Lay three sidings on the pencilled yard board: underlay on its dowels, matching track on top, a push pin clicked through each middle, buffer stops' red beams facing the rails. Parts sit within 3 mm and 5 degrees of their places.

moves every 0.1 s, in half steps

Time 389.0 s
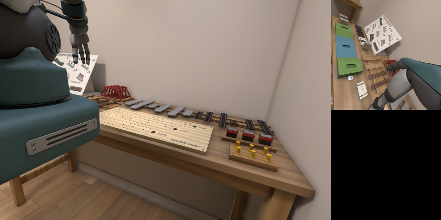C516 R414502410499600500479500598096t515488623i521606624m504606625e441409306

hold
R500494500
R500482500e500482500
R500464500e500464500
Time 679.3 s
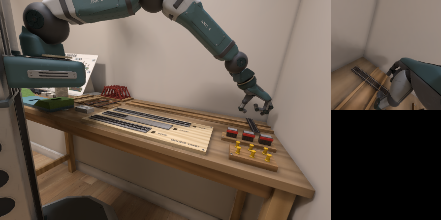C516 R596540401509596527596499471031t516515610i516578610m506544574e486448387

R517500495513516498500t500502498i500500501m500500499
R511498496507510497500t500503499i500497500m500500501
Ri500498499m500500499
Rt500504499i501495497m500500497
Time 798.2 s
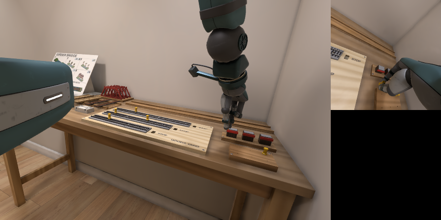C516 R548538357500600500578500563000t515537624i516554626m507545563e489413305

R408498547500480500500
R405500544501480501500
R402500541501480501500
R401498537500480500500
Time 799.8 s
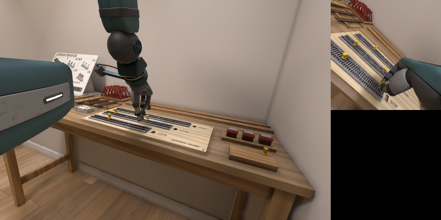C516 R482544373500600500537500593000t515537624i516554626m507545562e463409316

R499506499
hold
hold
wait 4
R500502500501500499500
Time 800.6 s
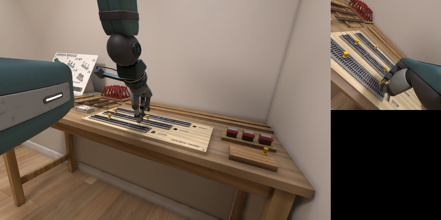C516 R482545373500600500537500593000t515537624i516554626m507545562e464409317

R497502500504500499500
R497504500
R497502500504502499500
R497504500506502500500
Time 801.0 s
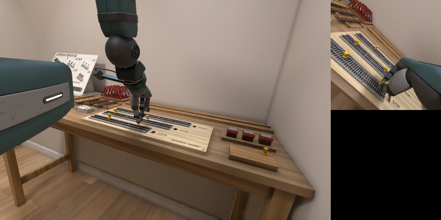C516 R482545373501600503538497593000t515537624i516554626m507545562e464410318

R494504500506500500500
R494504500504500499500
hold
R500502500
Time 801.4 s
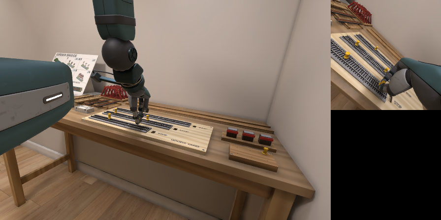C516 R481546373501600506538494592000t515537624i516554626m507545562e464411319

R500504500
R500510500
R500514500
R500514500
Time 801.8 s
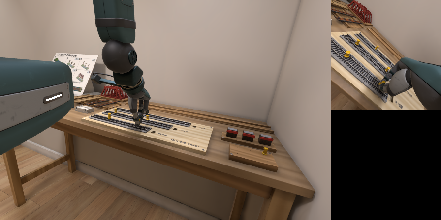C516 R481547373501600506538494592000t515537624i516554626m507545562e464412320

R499516499
R499514499
R500508500500500500500
R499500499
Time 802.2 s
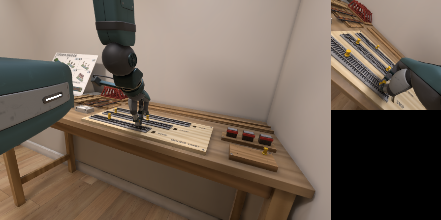C516 R481548373501600506538494592000t514537624i516554626m507545562e465413321

R500496497
R500496500t504513496
hold
R500498500
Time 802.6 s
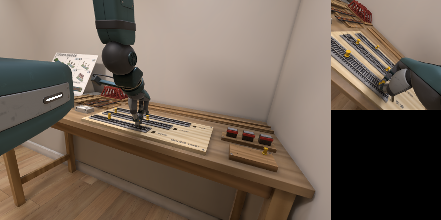C516 R481548373501600506538494592000t516537624i516554626m507545562e464412321

hold
hold
Rt501507498i501493498
Rt499500500i500499500
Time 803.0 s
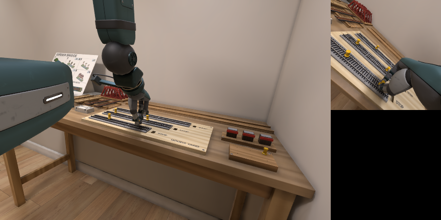C516 R481548373501600506538494592000t516537624i516554626m507545562e464412321

Rt500498500i500502500
Rt500496500i500504500
Rt500494499i499508499m500500502
Rt500494499i499508499m500497504
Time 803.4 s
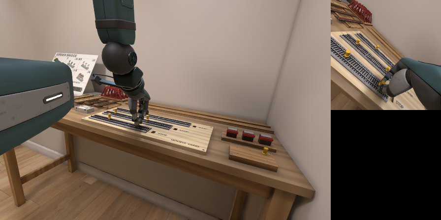C516 R481548373501600506538494592004t516533624i516558626m507545563e464412321

Rt499498500i499505500m500500505
Rm500498505
Rm499500507
Ri500499500
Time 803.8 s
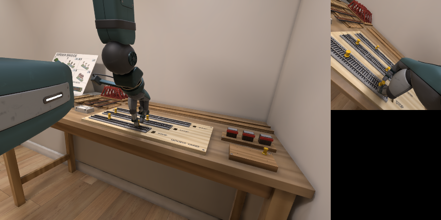C516 R481548373501600506538494592008t515530624i515564626m507543569e464412321

Rm500501504
Rm500500502
Rm500500502
R500492500
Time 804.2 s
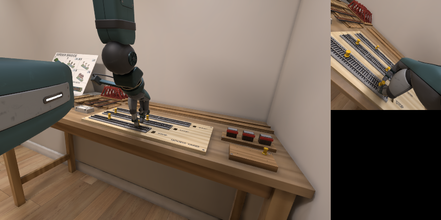C516 R481548373501600506538494592007t515531624i515563626m506543574e464412321

R500480500
R513468499500504500500
R534464501500508500500
R562472503499514501500
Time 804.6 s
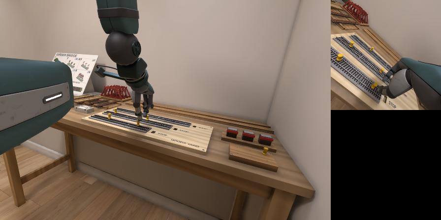C516 R485542374501600506541494591007t515531624i515563626m506543574e464408316

R585484501497518500500
R598492497497520500500
R604496491497522500500
R604498486500522500500
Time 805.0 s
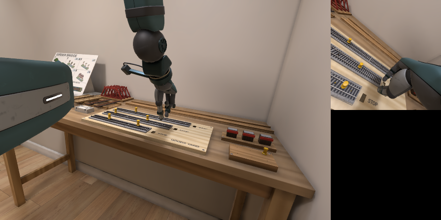C516 R505540373501600504554496584007t515531624i515563626m506543574e471409313

R603500482500522500500
R601500477499520499500
R602498472497520500500
R600498467497520500500
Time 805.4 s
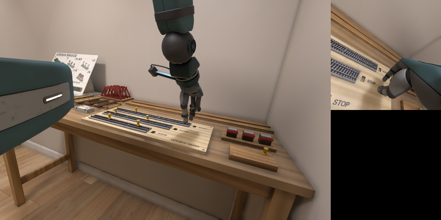C516 R525540369501600503566497575007t515531624i515563626m506543574e479411311

R598498464500520500500
R596498460500520500500
R595498456497520500500
R594498451497518500500
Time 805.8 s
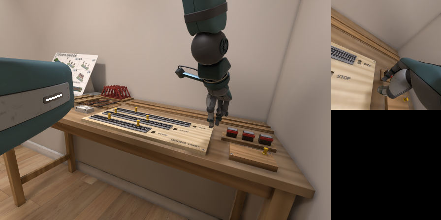C516 R544540361501600502576498565007t515531624i515563626m506543574e487414307

R591498449499518499500
R587498444500520500500
R586498440499520501500
R583498440499518501500
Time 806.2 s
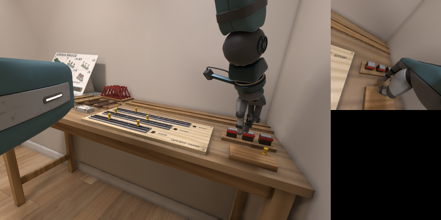C516 R562539350500600501584500554007t515531624i515563626m506543574e494416302

R576500441499516499500
R562498449499512499500
R544498459500510500500
R528498474500506500500
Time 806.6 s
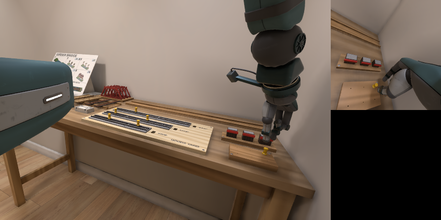C516 R573539341500600500589500546007t515531624i515563626m506543574e499419298

R513500488
R504500496
R500500497500500500500
hold
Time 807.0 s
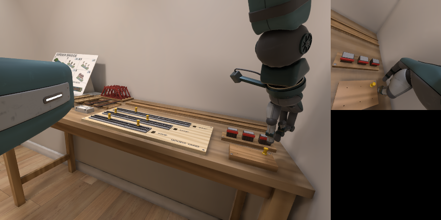C516 R574539340500600500589500546007t515531624i515563626m506543574e500419297

hold
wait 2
R497516511500498500500
R495534518500496500500
R496542517
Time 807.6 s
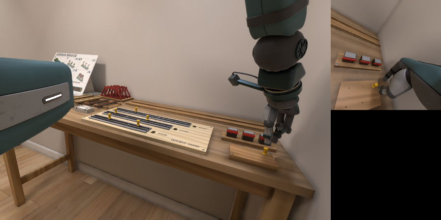C516 R574542342500600500588500547007t515531624i515563626m506543574e501421299

R498536510
R498526504
R499518501
R500512500
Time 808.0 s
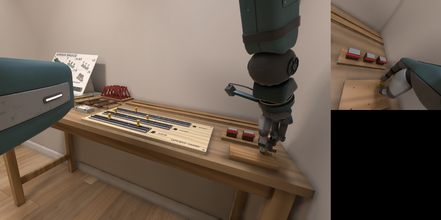C516 R573548343500600500588500547007t515531624i515563626m506543574e504425301

R500508500
hold
hold
Rt500505500i501494500
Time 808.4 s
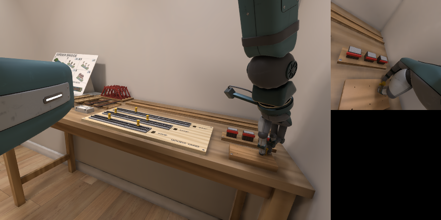C516 R573549343500600500588500547007t515531624i515563626m506543574e504426301

hold
Rt500505500i501493500
Rt500505500i500493500
Rt500505500i500494500
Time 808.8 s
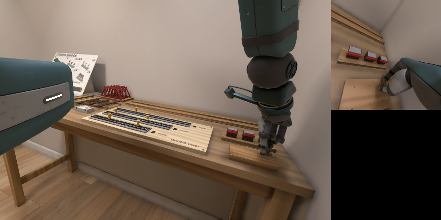C516 R573549343500600500588500547000t515536625i516556627m506543574e504426301

Rt500503499i500496498
Rt501508497i502491496m500500498
Rt501513495i502487494m500500497
Rm500500497
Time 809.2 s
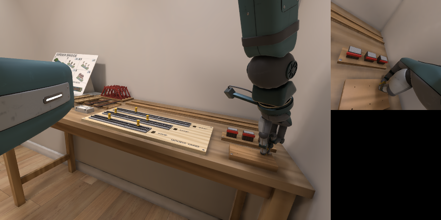C516 R573549343500600500588500547000t515537624i516555625m506543572e504426301

Rt501514495i502487495m500500497
Rm500500497
Rm500500497
Rt502513496m500500497
hold
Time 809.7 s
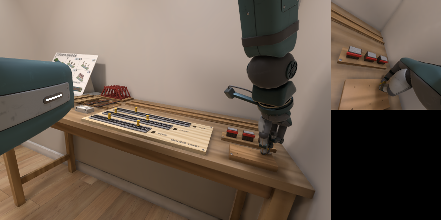C516 R573549343500600500588500547000t514537624i516555625m506543568e504426301

R499494499m500500497
R499486499
R500474500m500500497
R499466501
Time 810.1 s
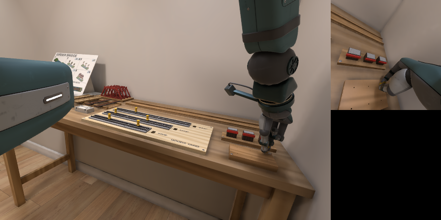C516 R573547343500600500588500547000t514537624i516555625m506544566e503424301

R489456515500496500500
R476454533500492500500m500501498
R458468558500486500500
R443488574500482500500
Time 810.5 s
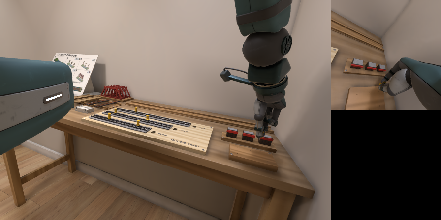C516 R569539349500600500585500552000t514537624i516555625m506544563e498419301

R437498582500480500500
R433500581500480500500
R427498578500480500500
R425498575500480500500
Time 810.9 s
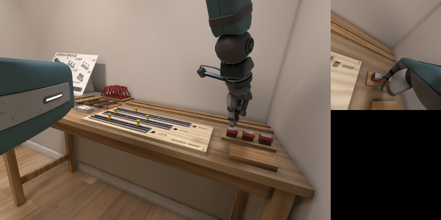C516 R555538365501600500577499564000t514537624i516555625m506545563e492418308

R422498575500480500500
R419500572500480500500
R417500569500480500500
R415498565500480500500
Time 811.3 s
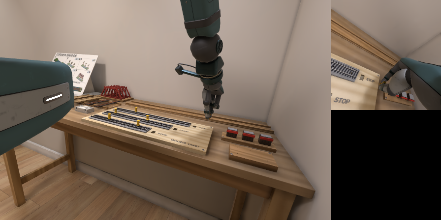C516 R540538379501600500567500574000t514537624i516555625m506545563e485417314

R413498562501480501500
R410498559501480501500t503513495
R411502554500480500500
R419506545500482500500
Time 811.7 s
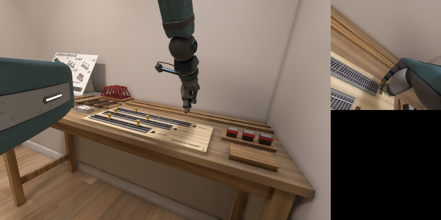C516 R522538391501600500555500583000t515537624i516555625m506545563e478417319

R444520530500488503500
R468530516
R488530505
R496522501
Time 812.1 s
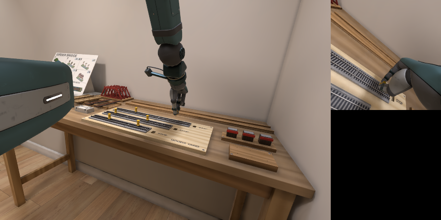C516 R514543395500600500551500586000t515537624i516555625m506545563e476420323

R499510501501500499500
hold
hold
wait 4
R499502501
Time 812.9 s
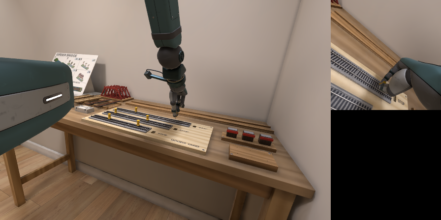C516 R514544395500600500551500586000t515537624i516555625m506545563e477420324

R497504500501498499500
R496504501503498497500
R496502501503498497500
R496504501503498497500
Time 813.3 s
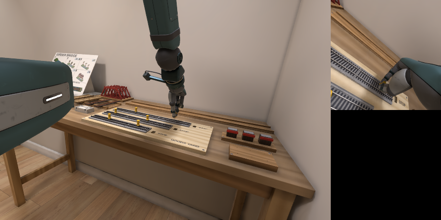C516 R513545396502600502550497587000t515537624i516555625m506545563e476421324

R494506503503498497500
R494504503504498499500
R496502501
R500502500501500499500
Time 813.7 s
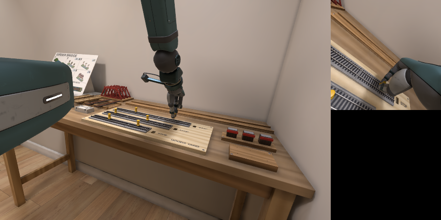C516 R512546396503600504549495587000t515537624i516555625m506545563e476421325

R500506500
R500510500
R499514499
R499516499
